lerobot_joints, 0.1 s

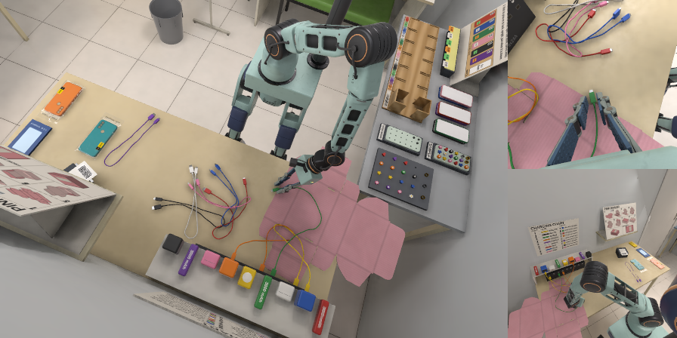R joints -55 46 -11 119 -48 30 145, 401 175 34, 30 -40 -87, -81 -59 0, 22. Torso joints 380. Base. Camera 819 102 1105, -38 -4 -92, -34 93 10
{"j1.pos": -54.6, "j2.pos": 45.9, "j3.pos": -10.8, "j4.pos": 119.1, "j5.pos": -47.9, "j6.pos": 30.0, "j7.pos": 145.4, "grip.pos": 16, "t1.pos": 380.4, "forward.pos": 0.0, "left.pos": 0.0, "turn_left.pos": 0.0}

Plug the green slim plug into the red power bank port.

{"j1.pos": -54.8, "j2.pos": 46.7, "j3.pos": -11.2, "j4.pos": 119.0, "j5.pos": -48.2, "j6.pos": 29.4, "j7.pos": 146.0, "grip.pos": 16, "t1.pos": 380.4, "forward.pos": -0.1, "left.pos": -0.1, "turn_left.pos": 0.0}
